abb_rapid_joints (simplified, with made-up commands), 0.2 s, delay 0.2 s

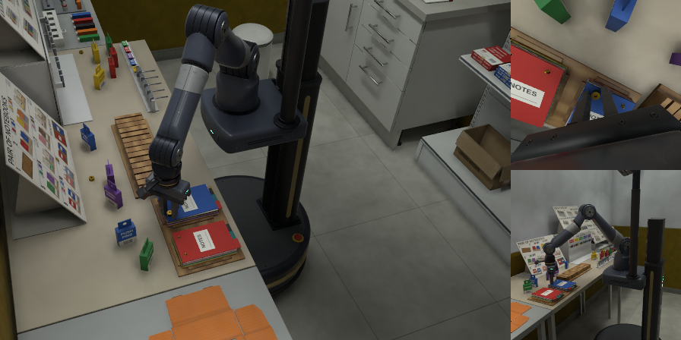R joints -49 53 72 0 56 4, 408 401 45, -1 -1 -100, 70 -71 0, 22. Torso joints 507. Base. Camera 652 1420 1182, -32 -66 -68, -92 38 7
MoveAbsJ [-49.0,52.9,71.9,0.2,55.7,4.1], v10, fine, tool0;
g_MoveTo 21.9;
Set_torso [507.4];
Set_base [0.0,0.0,0.0];

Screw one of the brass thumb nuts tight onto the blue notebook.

MoveAbsJ [-49.1,52.7,72.3,-0.3,55.1,-51.2], v10, fine, tool0;
Set_base [0.2,-0.2,0.0];
